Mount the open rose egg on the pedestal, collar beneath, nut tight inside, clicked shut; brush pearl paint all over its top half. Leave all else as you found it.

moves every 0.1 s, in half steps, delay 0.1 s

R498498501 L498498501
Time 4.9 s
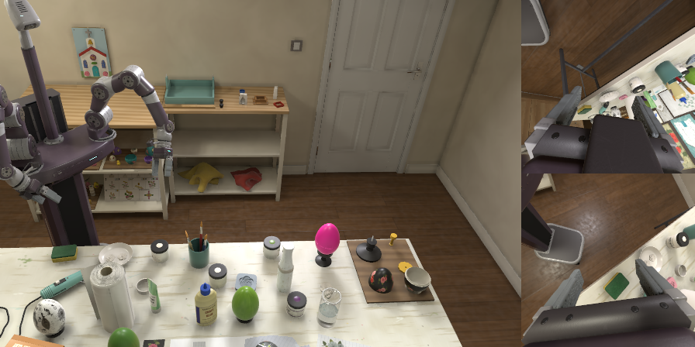C537 R296799591547584526586462467094e261689607 L395810655495578437571459443094e366704698

R498494501 L498492501
R498480501e500482500 L498480501e500482500
R498464501e500464500 L498464501e500466500
R498452501e498456504 L498452501e498456501
R497450502e498456508 L498450501e496454500
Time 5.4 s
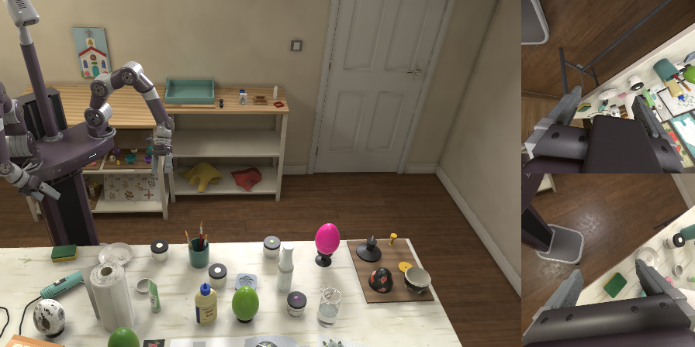C537 R296793591547584526586462467094e261684608 L396805655495578437571459443094e365700698

R497456502e499458503 L497454502e498458501
R498460501e501460497 L498458501e500460500
R500468500e502464492 L498468501e506466498
R500482500e502476489 L498484501e509480499
hold
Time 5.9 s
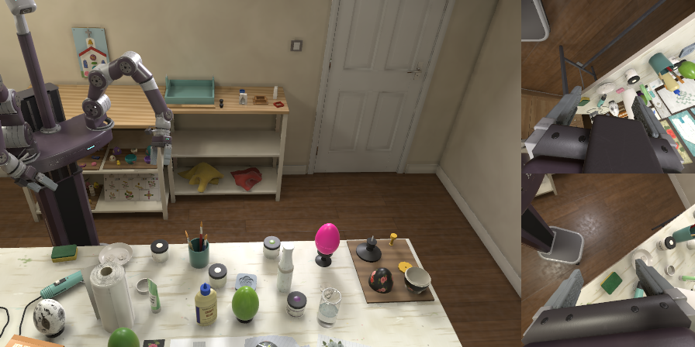C537 R296783591547584526586462467094e261673608 L395794655495578437571459443094e365688698

hold
hold
hold
R497498502 L497496502501506494500
L492494503502514489500
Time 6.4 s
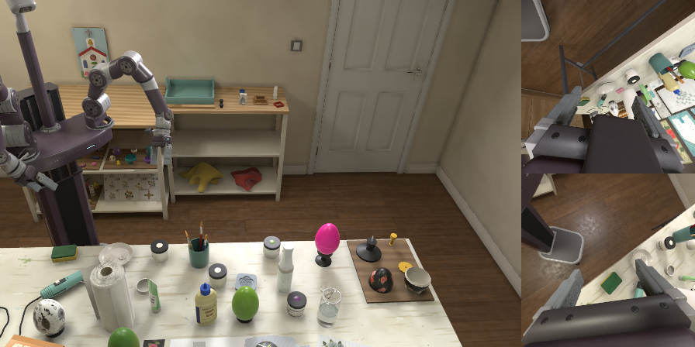C537 R296783591547584526586462467094e262672607 L395794656495578437571459443094e366688698

L487492506504526483500
L484490508505536475500
L480486510508550464500
L475484513511560457500
L475484513514566455500
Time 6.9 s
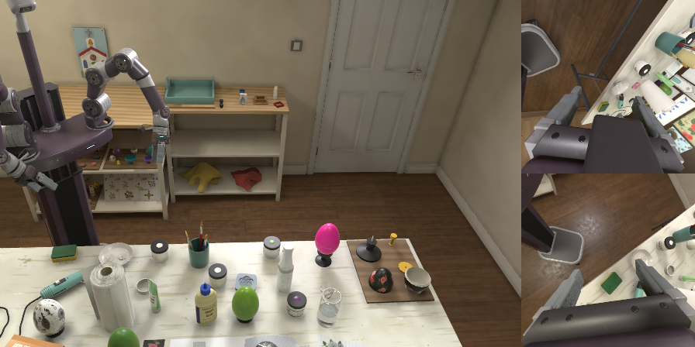C537 R296783591547584526587463467094e261672607 L392792657494582444535449421094e361685697

L475484513514568455500
L478484514513570456500
L480482513514570458500
L478482514516570459500
L478482514515570460500
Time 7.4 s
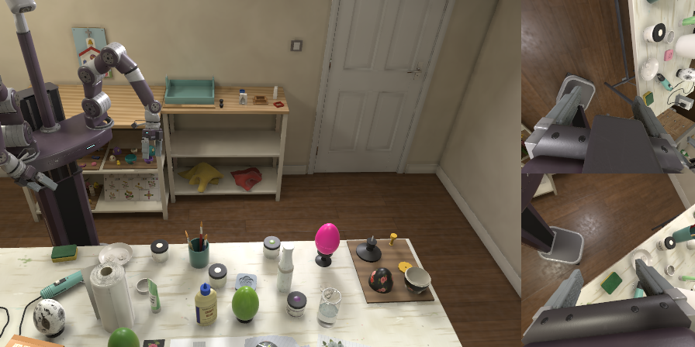C537 R296783591547584526587463467094e261672607 L386787661498590457458461418094e350679697

L480482513515570460500
L483482514514568463500e460482504
Re500500496 L484486512514556470500e473480503
Re499502498 L488488510511544476500e481480500
Re498502501 L492492505506530484500e487486501
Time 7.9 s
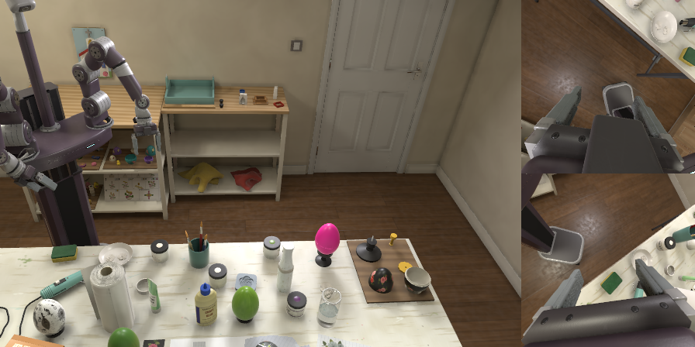C537 R296783591547584527587462467094e262672607 L381783664508594468410493458094e338674698

L495494503504518491500
L497496502502508496500
hold
L499500503500500500500
L501500502
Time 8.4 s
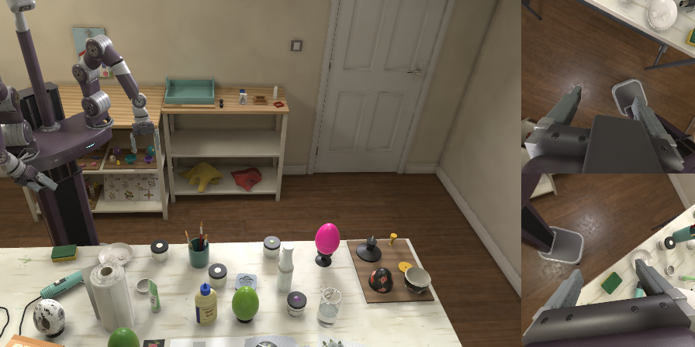C537 R296783591547584526586462467094e262672607 L380782665510595469405500469094e336672698

hold
hold
B501502499
B502505498
B504508497
B506512495
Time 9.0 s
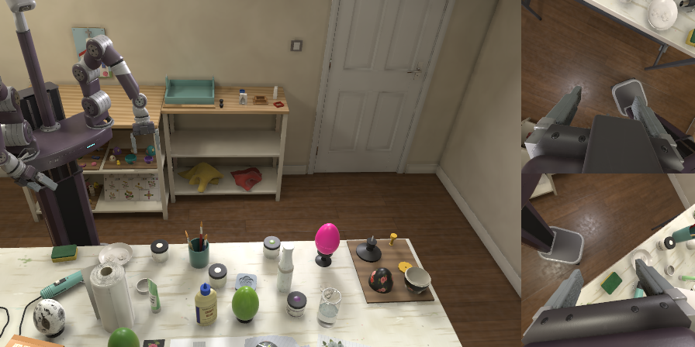C537 R296783591547584526586462466094e262672607 L381782665510595469405500470094e337672699

B508515494
B510518493
B512522491
B514525489
B515528489
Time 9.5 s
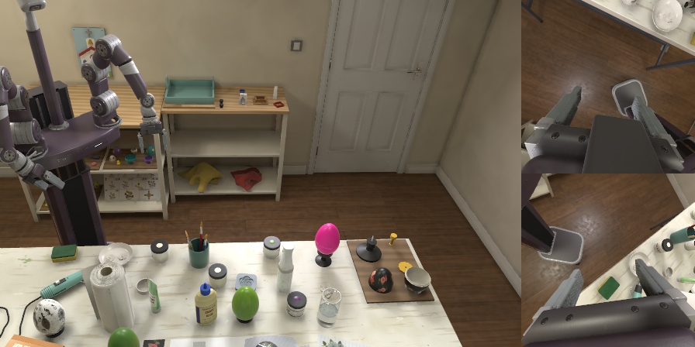C537 R304783594548584525585462464094e270672611 L390782666509595469404500472094e347672701

B516531488
B518534486
B520537485
B521540484
B523542483
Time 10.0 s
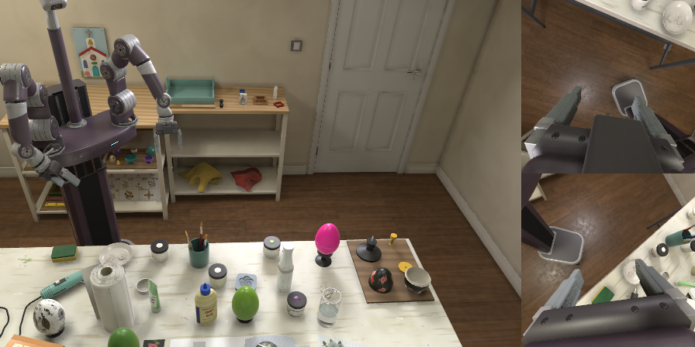C537 R318783600549584523584462460094e285672619 L408782667507595469403500477094e367672704

B524544481
B525547481
B527550480
B528552479
B529554478
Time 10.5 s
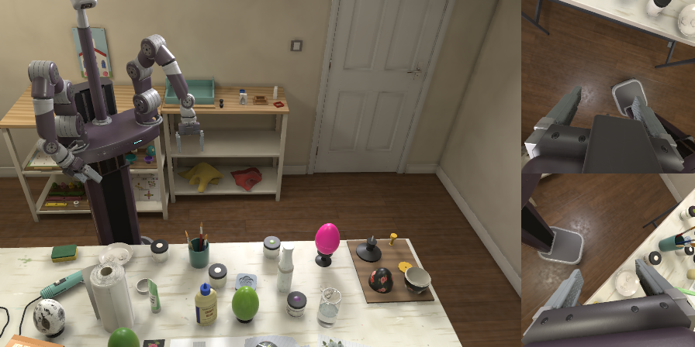C537 R339783607550584519580462454094e308672628 L434782668505595468401500484094e395672708

B530555477
B531557476
B532559476
B533560476
B534561475
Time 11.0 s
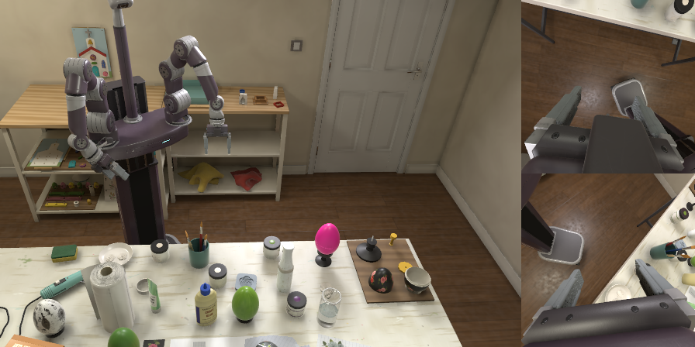C537 R366783614552584515576462447094e337672638 L466782666502595468400500493094e431672709

B534562474
B534563474
B535563474
B536564474
B536566473
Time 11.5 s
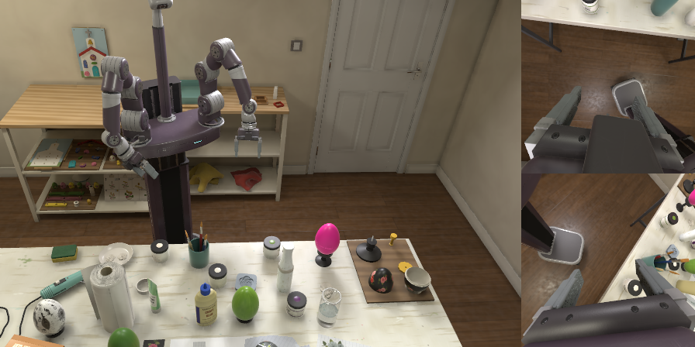C537 R397782619553584509570462440094e370672645 L501782660499595468400500503094e470672707

L502500499 B535565473
B535565473
B536565473
B536565474
B535564474
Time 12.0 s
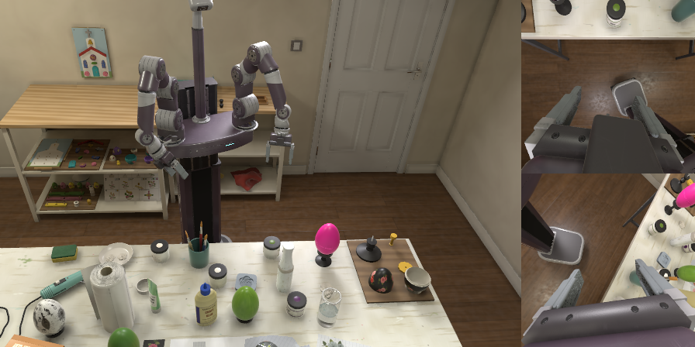C537 R429782620554584504564462433094e405672649 L537782651496595468401500513094e511672700

B535563474
B535563474
B534562475
B533561475
B533560475
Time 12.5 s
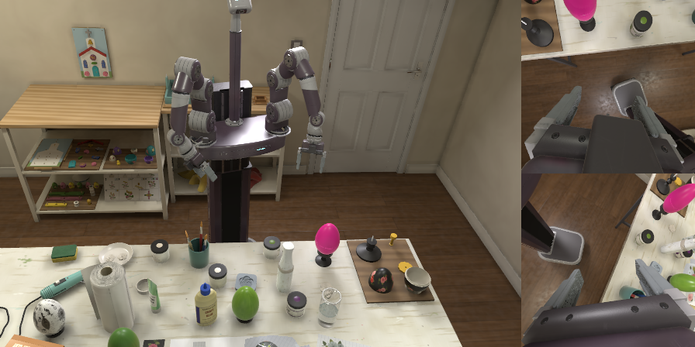C537 R460782618554584498557462427094e439672650 L571782638492595469403500523094e550672689

B531557476
B530556477
B530555478
B529552479
B528551479
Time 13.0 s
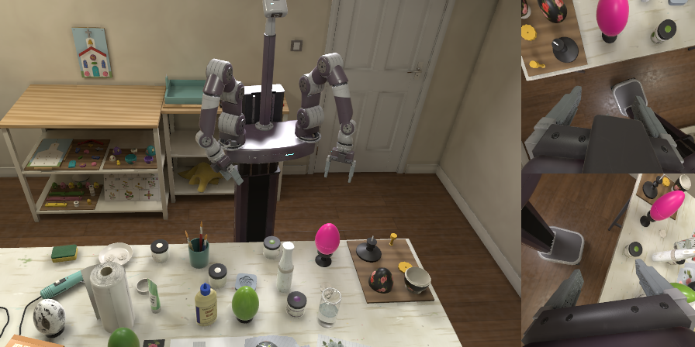C537 R488782614553584493550462422094e470672647 L600782623489595469405500532094e584672677

B526548480
B525546481
B523544482
B522541483
B521539484
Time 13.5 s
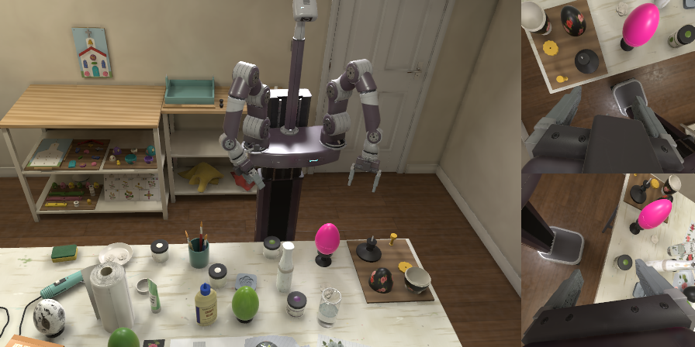C537 R511783608553584489544463418094e495672643 L623782609487595470408500539094e611672664

B519536486
B517532487
B516530488
B514526489
B512523490
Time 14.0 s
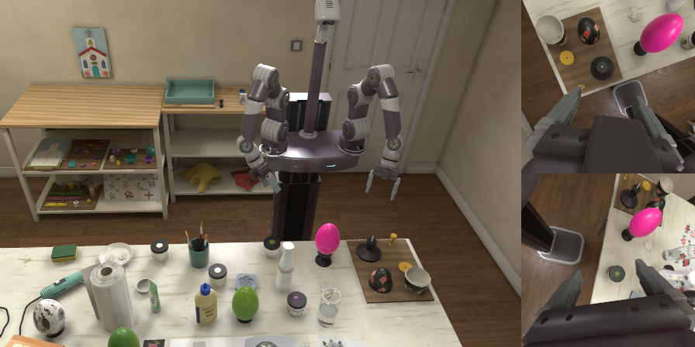C537 R527783603552584487539463416094e513672639 L640782597485595471410500544094e630672653

B510520492
B509517493
B508514494
B505510496
B503507498
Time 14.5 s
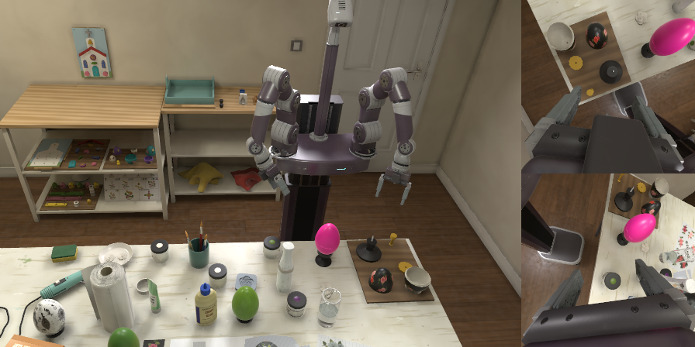C537 R536782600551584485536462415094e523672636 L648782591485595472412500547094e640672647

hold
hold
hold
hold
hold
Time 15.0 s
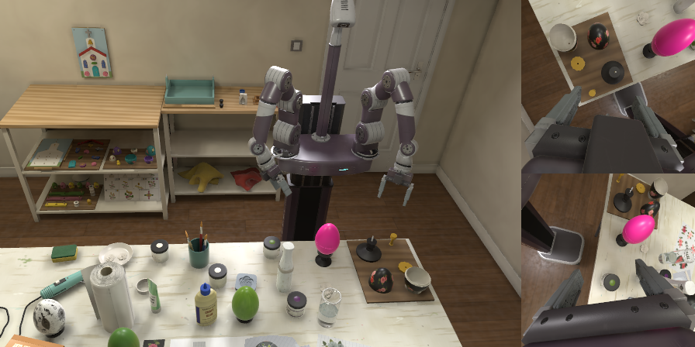C537 R537783599552584485536462415094e525672636 L649782590485595472412500547094e642672646

hold
L507510496500498500486
L513526487503496501500
L522548474504494500500
L531566463504492500500
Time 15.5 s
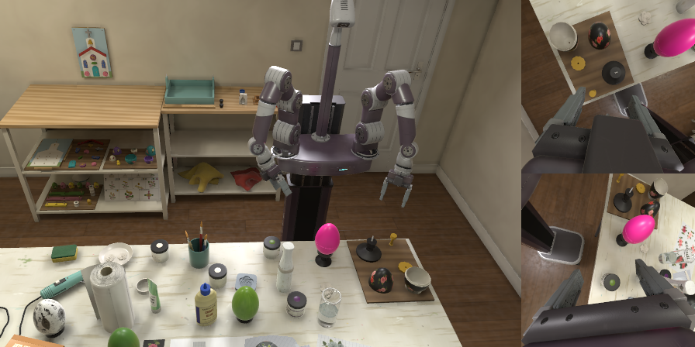C537 R537782600552584485536462415094e525672636 L650785589485595472411499546080e644673642

L539578456503490501500
L541586453503488501500
L541586453502488499500
L541586453499488498500
L542586454496488498500
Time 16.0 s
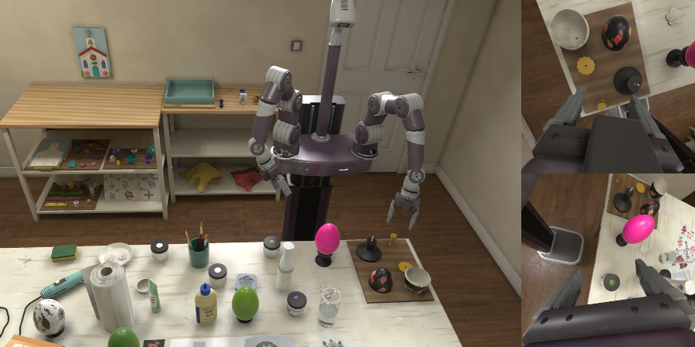C537 R537783599552584485536462415094e525672636 L660807577487596475407497537080e654690622

L542584454496488498500
L539580456495488496500
L535572459493488497500
L527552468493492497500
L517530482496496498500
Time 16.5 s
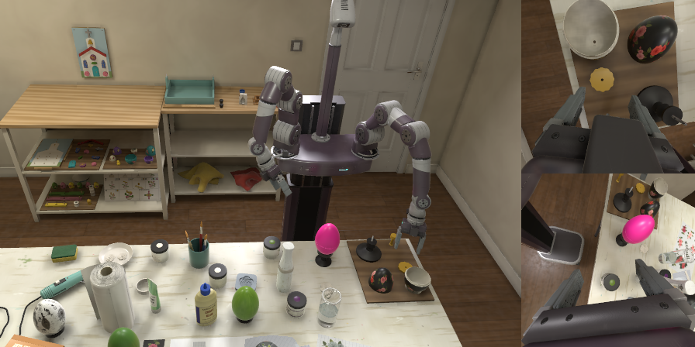C537 R537783599552584485536462415094e525672636 L670830564491595472404499527080e662713609

L507512493
L502500499497498499500
Re500502500 Le502498496
hold
hold
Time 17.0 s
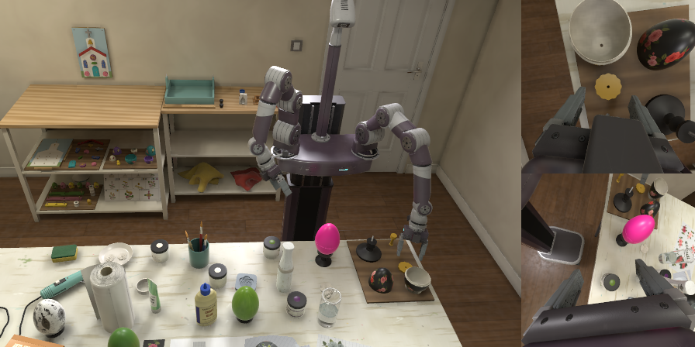C537 R537783599552584485536462415094e525672636 L673834561492595470403500525080e663718608

L498514494
L495530489
L493542485
L495548484
L497544492
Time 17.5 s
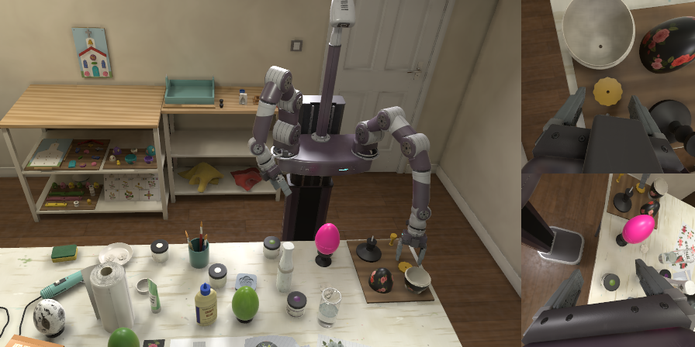C537 R537783599552584485536462415094e525672636 L672841559492595470403500525080e663724605

L499532498499500498495
L499516503
L499502503500500500495
hold
L498498501500500500495
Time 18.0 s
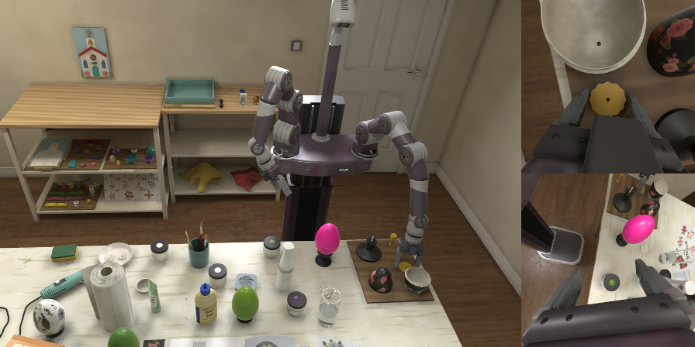C537 R537783599552584485536462415094e525672636 L671848558492595470403500525070e663731604

hold
L501498502500500500495
L501498502
L499498503500500500495
hold
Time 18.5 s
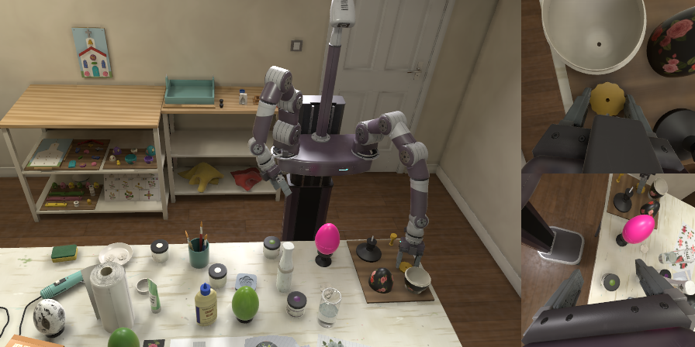C537 R537783599552584485536462415094e525672636 L671848558492595470403500525061e663731603

L499498503498500501495
hold
hold
L499498503500500500504
L498496501
L498482501
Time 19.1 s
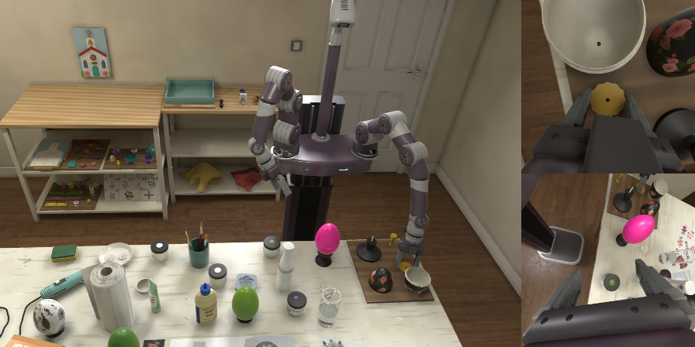C537 R537783599552584485536462415094e525672636 L671848558492595470403500525061e663731604

L498464504499504498500
L484442512500516500500
L466424522500530500500
L443418534502546499500
L423422547503558501500
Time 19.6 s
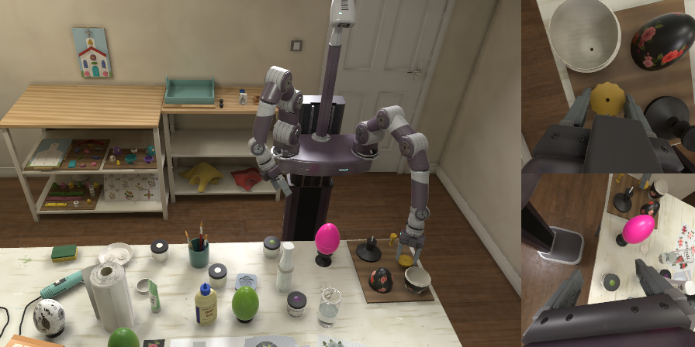C537 R537783599552584485536463415094e525672636 L668837560489595470407501536061e661720607

L410430555503564501500
L407440559501566502500
L408458561501562502500
L417476555501556502500e463472516
L439490541501542502500e474484507
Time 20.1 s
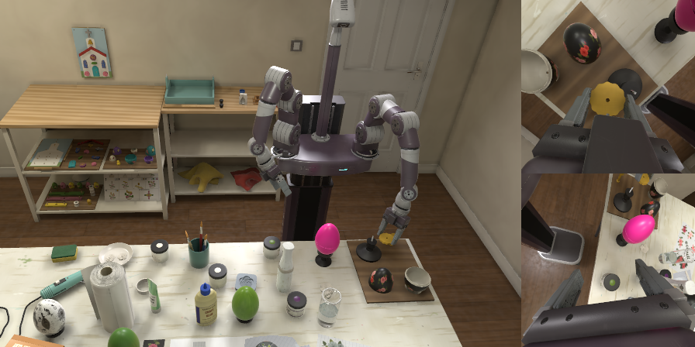C537 R537783599552584485536463415094e525672636 L645819574475595481441501581061e650702616

L464498525501526502500e485494502
L483500514e494500502
L496500505500504500500e498500501
L499500503500502500500e500500500
Le500500500
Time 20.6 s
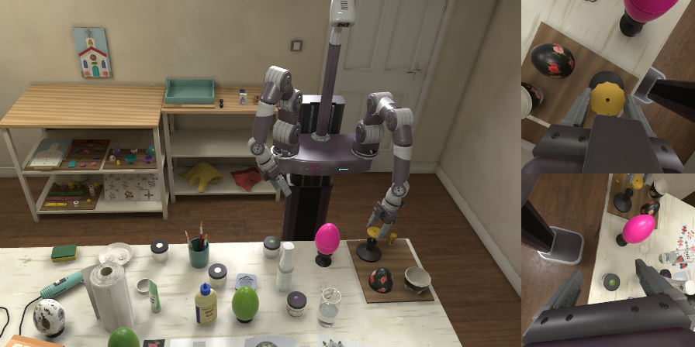C537 R537783599552584485536463415094e525672635 L636818580472595488461500592061e646700617

hold
L501498502
hold
L499502503
L499508503
L499510503
L499508503
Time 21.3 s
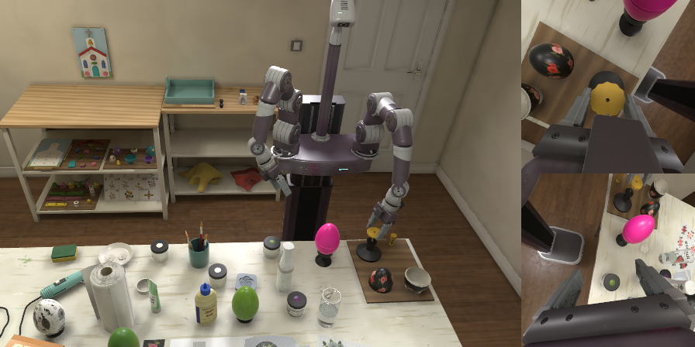C537 R537783599552584485536462415094e525672635 L636819580471595488461500592061e646701617

hold
L501500502
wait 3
L499498503
hold
L499496506
hold
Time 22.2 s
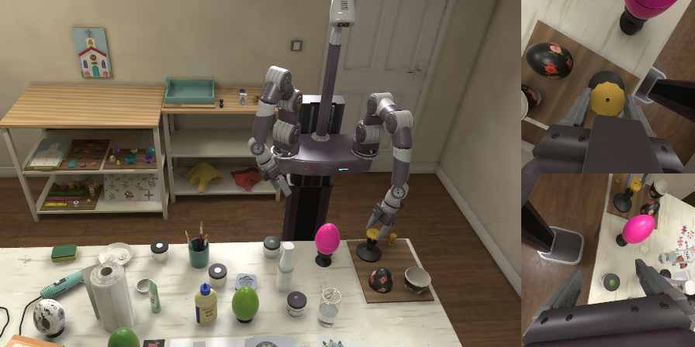C537 R537783599552584485536462415094e525672635 L636821580471595488461500592061e646703616

hold
hold
L501502502
L502504499
L502506499
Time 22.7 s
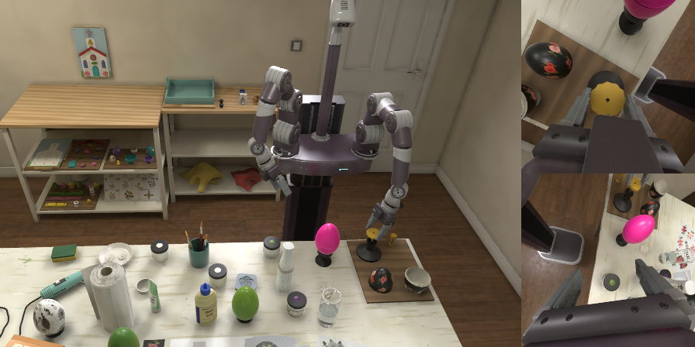C537 R537783599552584485536462415094e525672635 L636821580471595488461500592061e646703616

L500508500
L501508502
L501504502
hold
L499500503
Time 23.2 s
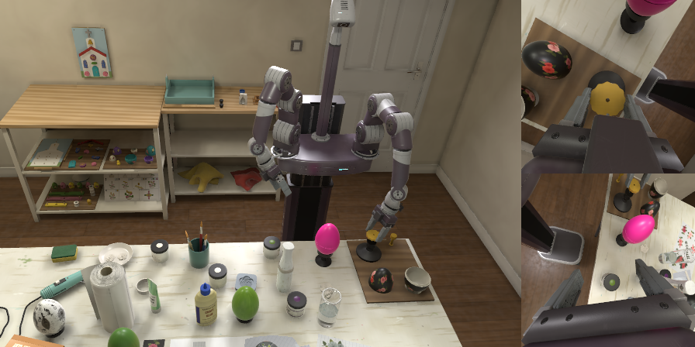C537 R537783599552584485536462415094e525672635 L636823580471595488461500592061e646705616

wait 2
L501510502
L501522502
L501528502
L501526502
L499514503
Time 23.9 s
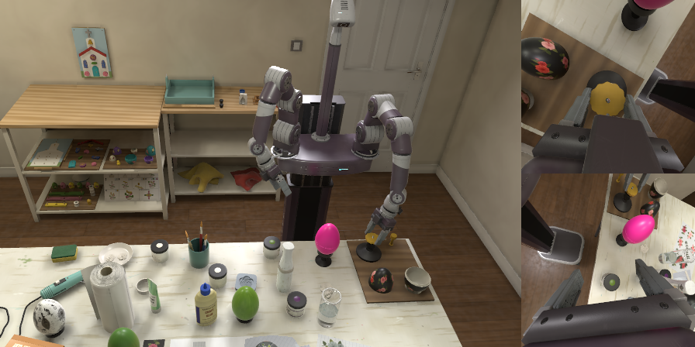C537 R537783599552584485536462415094e525672635 L636828580471595488461500592061e646708614

L501502502500500500519
hold
L499498503
hold
L501496502
L501484502
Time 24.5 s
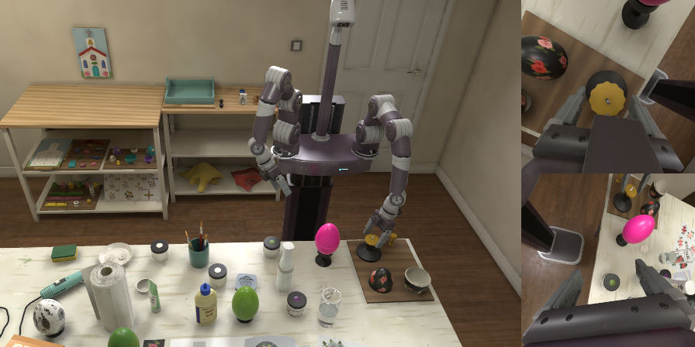C537 R537783599552584485536462415094e525672635 L636829580471595488461500592080e647710613

L501466502
L507446496500496500500
L518436484501490502500
L544454458501484502500
L572482430502476499495
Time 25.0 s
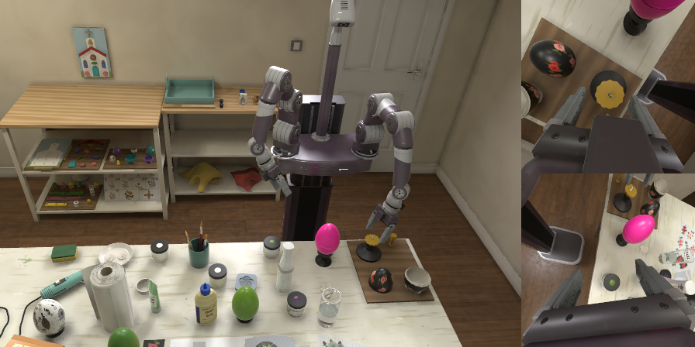C537 R537783599552584485536462415094e525672635 L638819578471595487458500591080e647702616

L583502418499472498500
L585508415495472496495
L583510418494474494495
L582510420492474495500
L583510418491474494495
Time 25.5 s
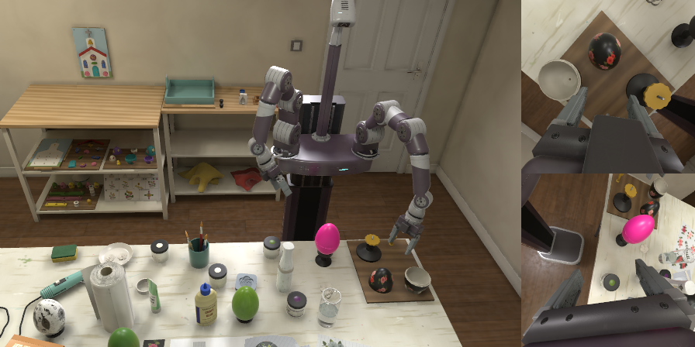C537 R537783599552584485536462415094e525672635 L659819556477595480437502578069e657708607

L583512418491474494500
L581512422490474495495
L574510427488476496500
L555506446490482495495
L534502469492488495500
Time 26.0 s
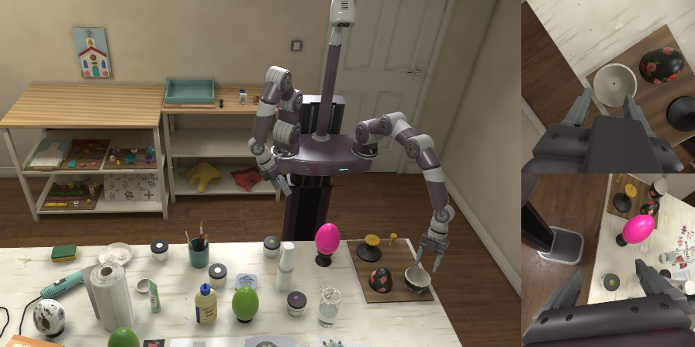C537 R537783599552584485536462415094e525672636 L681822534487594468421509561059e666722600

L515500486496494498495
hold
L498498501499500498495
hold
L501498502497500499495
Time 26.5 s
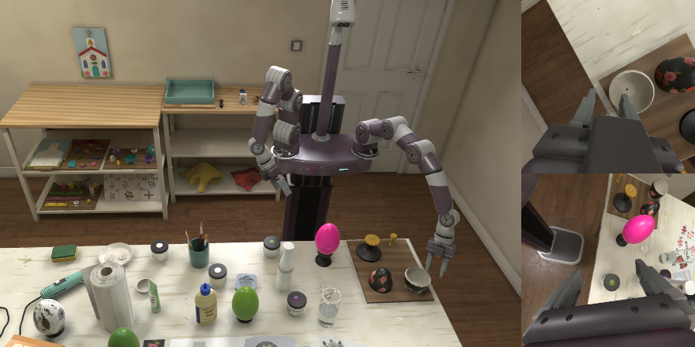C537 R537783599552584485536462415094e525672636 L685823530490593465418512556044e667725599

hold
L499496503500500500495
hold
hold
L496504498
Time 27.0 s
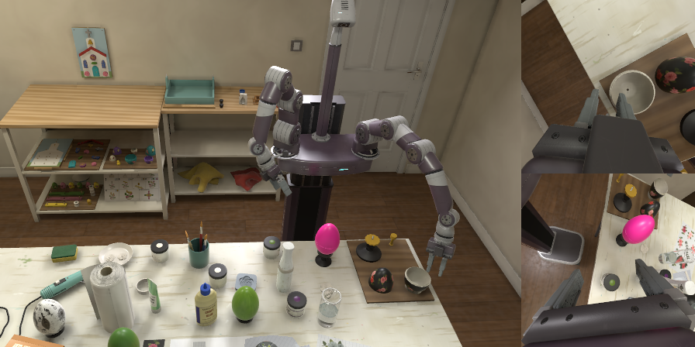C537 R537783599552584485536462415094e525672636 L686823530491593465418513556034e667725599

L493512493
L492522488
L491532487500500500497
L493538493
L496536498
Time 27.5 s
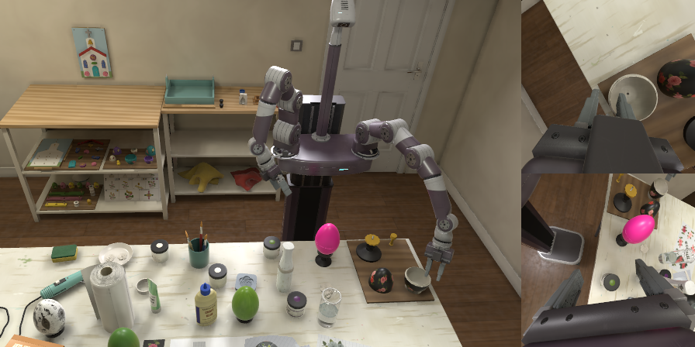C537 R537783599552584485536462415094e525672636 L684828527490593465418512556033e667730597

L498530501
L499524503
L501514502
hold
hold
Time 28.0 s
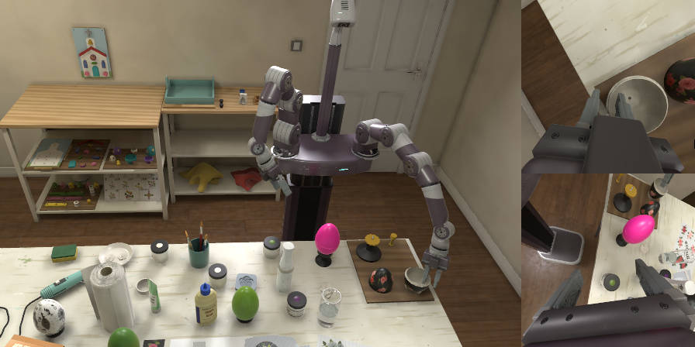C537 R537783599552584485536462415094e525672636 L684836527490593465418513556031e667738595

L499498503500500500496
hold
L499496503500500500496
hold
L499498503500500500496
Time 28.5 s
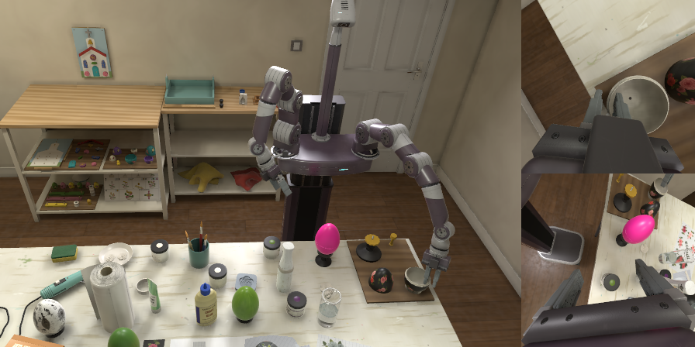C537 R537783599552584485536462415094e525672636 L684836527490593465418513556023e667738595

hold
L498498501499500498496
hold
L499498503500500500496
hold
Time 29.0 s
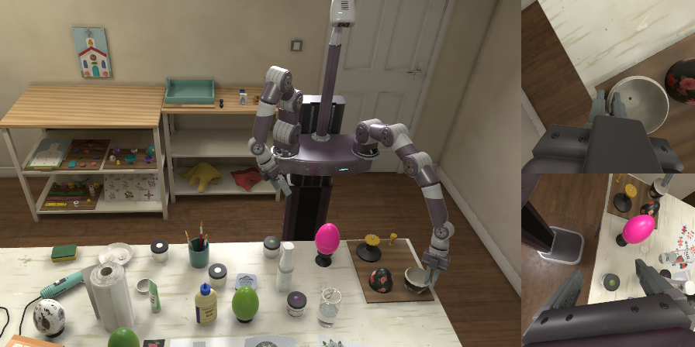C537 R537783599552584485536462415094e525672636 L684836527491593465418513556015e667737595

L499498503500500500497
hold
L499498503500500500497
hold
hold
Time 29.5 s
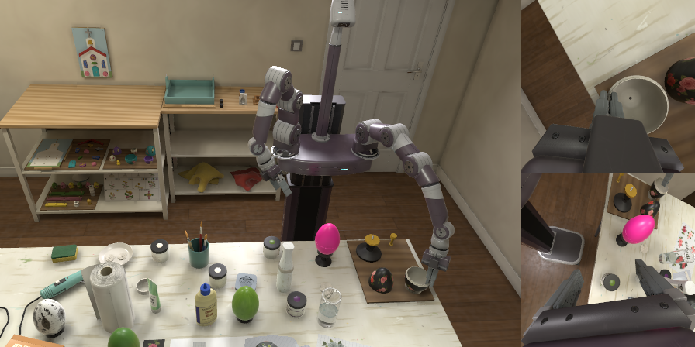C537 R537783599552584485536462415094e525672636 L684836527491593465418513556006e667737595

L498496501500500500506
hold
hold
L501498502
hold
L499498503
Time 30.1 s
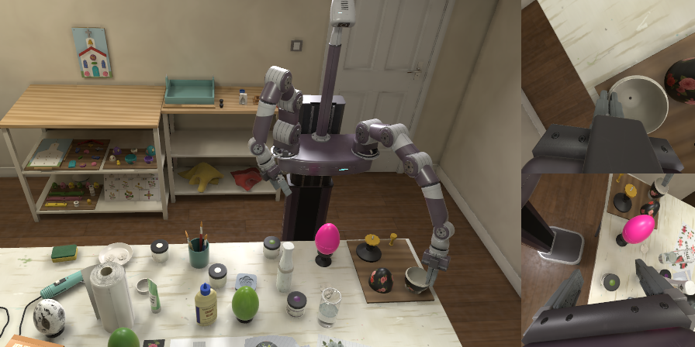C537 R537783599552584485536462415094e525672636 L684836527491593465418513556006e667738595

L499488503
L499476503
L494460509498504501500
L483448518498510501500
L465440534500518500500
